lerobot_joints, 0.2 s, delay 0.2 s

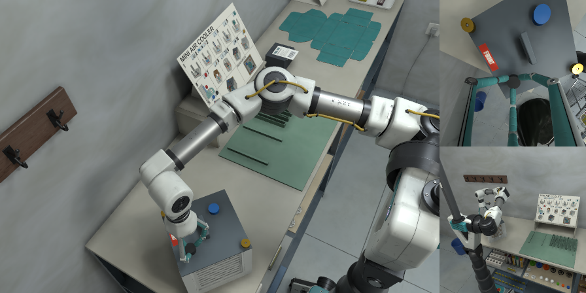R joints 102 -7 -107 66 -71 78 73, 489 215 242, 0 0 -100, -100 7 0, 26, tips 0 -17 199, 18 10 199, -18 11 199. Torso joints 492. Base. Camera 145 506 1217, 36 -52 -78, -87 -49 -7
{"j1.pos": 101.7, "j2.pos": -6.9, "j3.pos": -107.5, "j4.pos": 65.8, "j5.pos": -71.5, "j6.pos": 78.0, "j7.pos": 73.0, "grip.pos": 15, "thumb_x.pos": 0.0, "thumb_y.pos": -17.0, "thumb_z.pos": 199.2, "index_x.pos": 17.7, "index_y.pos": 10.4, "index_z.pos": 199.2, "middle_x.pos": -18.0, "middle_y.pos": 11.0, "middle_z.pos": 198.8, "t1.pos": 491.8, "forward.pos": 0.0, "left.pos": 0.0, "turn_left.pos": 0.0}

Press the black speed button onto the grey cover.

{"j1.pos": 101.2, "j2.pos": -7.0, "j3.pos": -107.8, "j4.pos": 65.9, "j5.pos": -71.8, "j6.pos": 77.4, "j7.pos": 73.2, "grip.pos": 6, "thumb_x.pos": 0.0, "thumb_y.pos": -3.7, "thumb_z.pos": 195.3, "index_x.pos": 0.4, "index_y.pos": -0.8, "index_z.pos": 193.1, "middle_x.pos": 0.0, "middle_y.pos": 1.9, "middle_z.pos": 192.8, "t1.pos": 491.8, "forward.pos": 0.0, "left.pos": 0.0, "turn_left.pos": 0.0}
